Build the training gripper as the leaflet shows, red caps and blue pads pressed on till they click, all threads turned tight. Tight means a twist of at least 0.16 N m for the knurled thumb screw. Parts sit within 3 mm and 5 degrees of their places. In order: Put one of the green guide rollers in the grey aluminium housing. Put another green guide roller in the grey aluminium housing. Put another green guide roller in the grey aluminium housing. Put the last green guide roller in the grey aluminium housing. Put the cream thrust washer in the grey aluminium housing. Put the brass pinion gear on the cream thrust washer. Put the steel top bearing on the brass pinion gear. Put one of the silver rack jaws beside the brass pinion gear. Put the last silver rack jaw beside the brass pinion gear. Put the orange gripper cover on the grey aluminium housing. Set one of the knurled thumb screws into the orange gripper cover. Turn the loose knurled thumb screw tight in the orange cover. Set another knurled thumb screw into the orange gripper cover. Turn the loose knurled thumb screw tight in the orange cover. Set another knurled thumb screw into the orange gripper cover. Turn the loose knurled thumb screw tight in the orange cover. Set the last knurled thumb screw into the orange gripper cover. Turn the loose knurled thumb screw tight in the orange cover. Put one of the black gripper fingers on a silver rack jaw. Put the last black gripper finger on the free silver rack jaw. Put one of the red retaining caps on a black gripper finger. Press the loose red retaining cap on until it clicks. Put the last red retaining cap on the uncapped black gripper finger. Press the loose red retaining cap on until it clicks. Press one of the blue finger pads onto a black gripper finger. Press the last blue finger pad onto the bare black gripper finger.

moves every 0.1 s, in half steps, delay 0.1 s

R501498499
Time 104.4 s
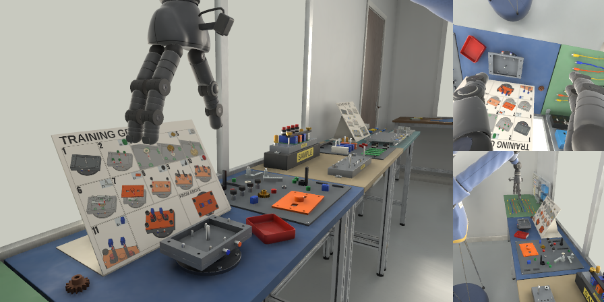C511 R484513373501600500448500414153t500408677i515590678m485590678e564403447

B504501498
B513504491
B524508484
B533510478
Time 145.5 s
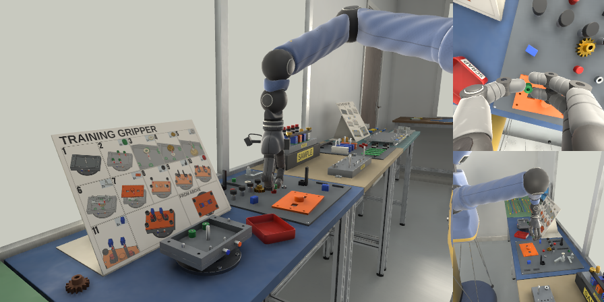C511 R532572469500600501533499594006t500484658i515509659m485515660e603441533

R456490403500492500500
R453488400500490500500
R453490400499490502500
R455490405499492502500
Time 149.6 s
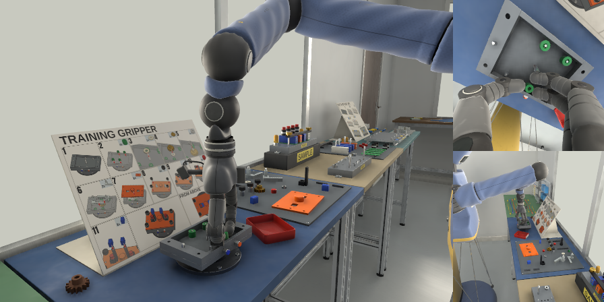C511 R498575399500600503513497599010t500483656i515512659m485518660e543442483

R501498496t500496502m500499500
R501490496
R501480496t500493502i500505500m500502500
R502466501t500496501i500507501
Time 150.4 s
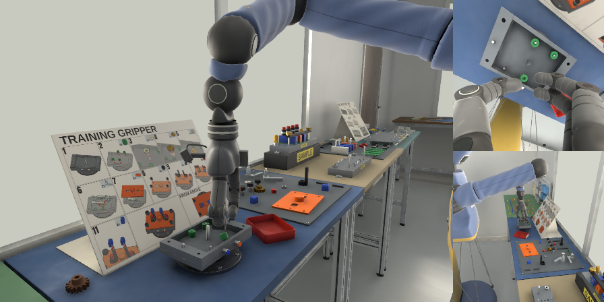C511 R501566405500600503520497598020t500477658i515520660m485520660e550436489

R543498589500530500500
R548500595498532499500
R546498594498532499500e576506579
R546498594501534498500
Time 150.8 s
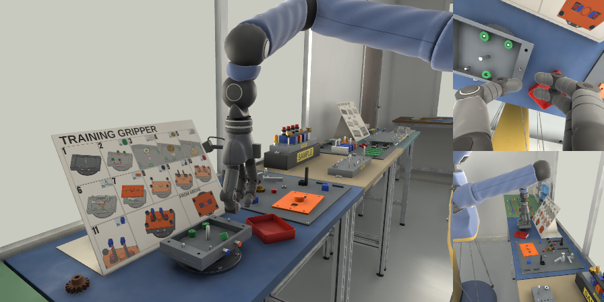C511 R510567426500600501542499591020t500477658i515520660m485521660e565438507

R545496593501534498500
R545498595500534500500
R545498595500532500500e591508565
R542498596501532498500e589506559
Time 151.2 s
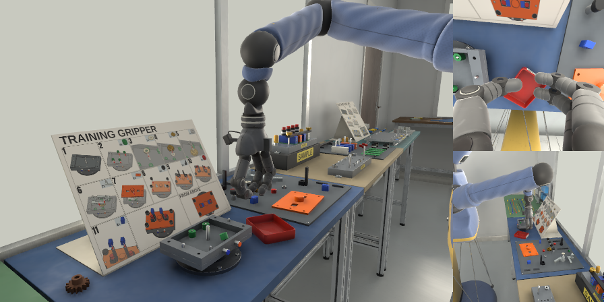C511 R520566447500600501563499577020t500477658i515520660m485521660e584439522

R537498597501532498500e588510553
R529498596501534498500e583512546
R519496596502534501500
R508496597502532501500
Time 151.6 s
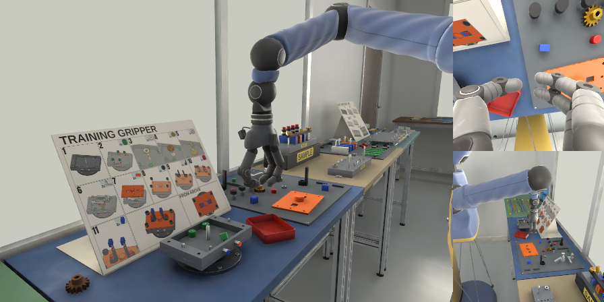C511 R527566468501600501581499559020t500477658i515520660m485521660e603441532

R501498597500532500500
R491498597501532498500
R483496598503534500500e536508515
R473496598502534501500e527506511
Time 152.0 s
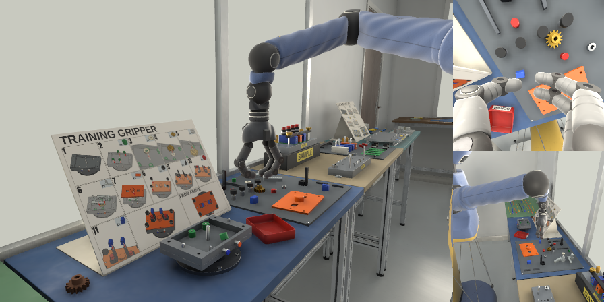C511 R525567490501600500593499537020t500477658i515520660m485521660e614444538

R467496596502532501500
R463498597502532501500
R461498599502534501500
R461496599502534501500
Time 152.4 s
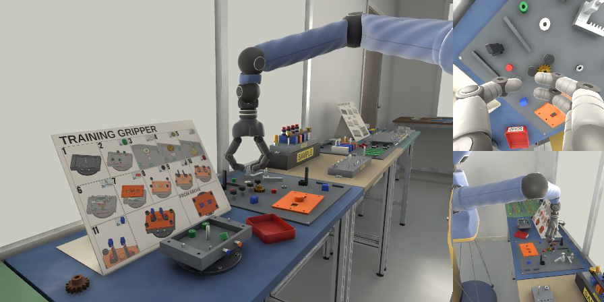C511 R517566512501600499599499513020t500477658i515520660m485521660e616447539

R461496596503532500500e486510499
R462498592504530501500e480510497
R466504580503526502500e481516498
R477520556503518502500
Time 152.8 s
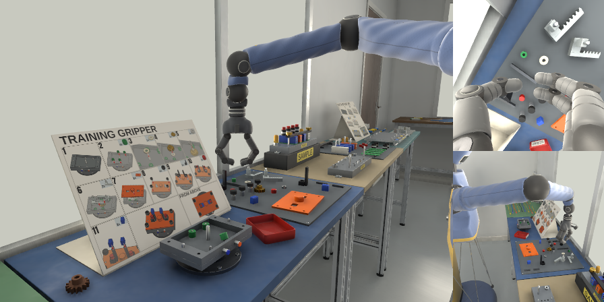C511 R509567532501600499600499491020t500477658i515520660m485521660e613449539

R486536532502512501500
R493548512
R497550500
R501538496
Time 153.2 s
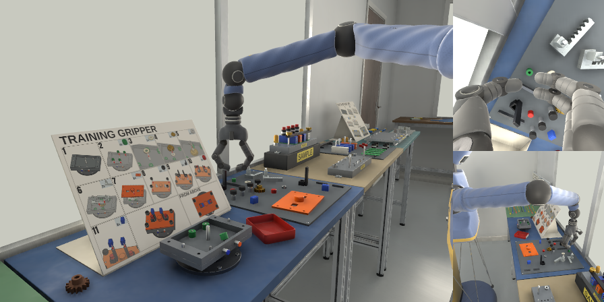C511 R507577537500600499599499485020t500477658i515520660m485521660e610455539

R500522497
R500510497
hold
hold
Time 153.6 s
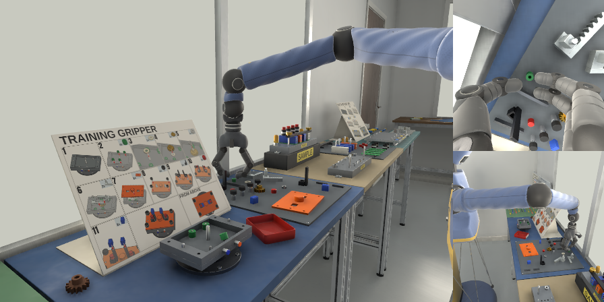C511 R507581537500600500599500486020t500477658i515520660m485521660e610457540

hold
R502498497
hold
hold
R500496497
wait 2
R502504497503502500500
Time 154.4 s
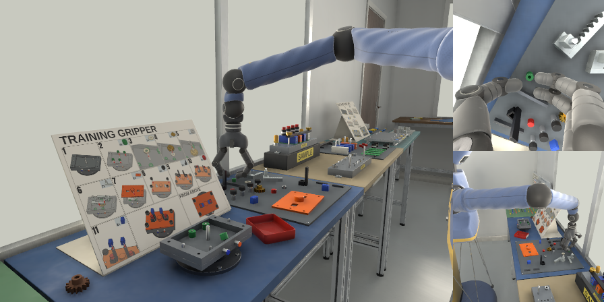C511 R507581537500600500599500486020t500477658i515520660m485521660e610457540

R504510495
R502516497
R501516498
R501512498
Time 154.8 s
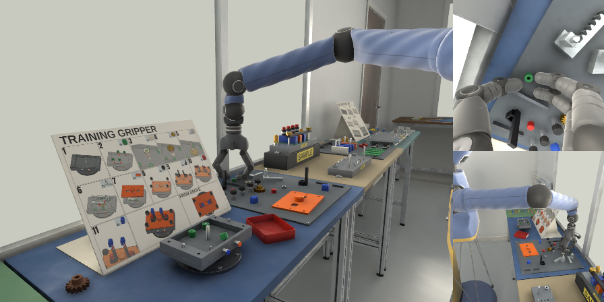C511 R508584537500600501599500485020t500477658i515520660m485521660e609459540

R500508497
hold
hold
Rt500505500i500496500m500497500
